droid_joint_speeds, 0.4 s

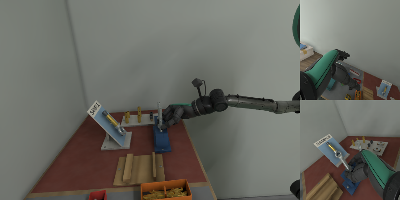R joints -19 14 13 123 -8 -41 97, 468 -361 83, 79 29 -54, 35 -94 0, 9, tips 15 29 124, 16 62 125, 6 45 63, -10 43 56, -22 42 51. L joints 100 52 -38 131 71 -102 117, 393 118 568, 49 -63 -60, -82 -56 -8, 96, tips 15 12 123, 21 -106 124, 4 -106 125, -13 -107 122, -28 -104 102. Torso joints 308. Base. Camera 532 255 398, -4 -94 -33, -100 7 -7

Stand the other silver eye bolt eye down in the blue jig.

[-0.01, 0.00, 0.00, -0.02, -0.01, 0.02, 0.02, 1.00, 0.000, 0.000, 0.000, 0.000, 0.000, 0.000, 0.000, 0.000, 0.000, 0.000, 0.000, 0.000, 0.000, 0.000, 0.000, 0.00, 0.00, 0.00, 0.00, 0.00, 0.00, 0.00, 0.00, 0.000, 0.000, 0.000, 0.000, 0.000, 0.000, 0.000, 0.000, 0.000, 0.000, 0.000, 0.000, 0.000, 0.000, 0.000, 0.000, 0.000, 0.000, 0.000]
